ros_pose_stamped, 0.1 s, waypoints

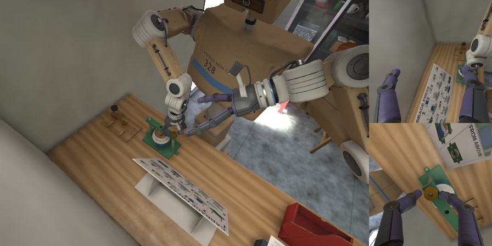R 319 -34 181, -1 -1 -100, 90 -44 0, 35, tips 0 -26 146, 0 26 146. L 406 131 559, 54 -61 -58, -83 -49 -26, 126, tips 0 75 146, 0 -74 147. Base. Camera 648 287 902, -46 -37 -81, -71 69 9
right_pose: {position: {x: 0.3186, y: -0.0343, z: 0.1815}, orientation: {x: 0.848, y: 0.530, z: -0.007, w: 0.003}}
right_gripper: {position: 0.0355}
right_thumb: {thumb_x: 0.0000, thumb_y: -0.0264, thumb_z: 0.1462}
right_index: {index_x: 0.0000, index_y: 0.0256, index_z: 0.1463}
left_pose: {position: {x: 0.4064, y: 0.1305, z: 0.5592}, orientation: {x: 0.740, y: -0.492, z: 0.442, w: 0.119}}
left_gripper: {position: 0.1261}
left_thumb: {thumb_x: 0.0000, thumb_y: 0.0746, thumb_z: 0.1460}
left_index: {index_x: 0.0000, index_y: -0.0741, index_z: 0.1465}
base: {forward: 0.0000, left: 0.0000, turn_left: 0.000}

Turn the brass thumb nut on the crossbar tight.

right_pose: {position: {x: 0.3182, y: -0.0345, z: 0.1814}, orientation: {x: 0.835, y: 0.549, z: -0.006, w: 0.003}}
right_gripper: {position: 0.0246}
right_thumb: {thumb_x: 0.0000, thumb_y: -0.0198, thumb_z: 0.1462}
right_index: {index_x: 0.0000, index_y: 0.0202, index_z: 0.1463}
left_pose: {position: {x: 0.4068, y: 0.1301, z: 0.5591}, orientation: {x: 0.740, y: -0.492, z: 0.442, w: 0.118}}
base: {forward: 0.0005, left: -0.0002, turn_left: -0.001}
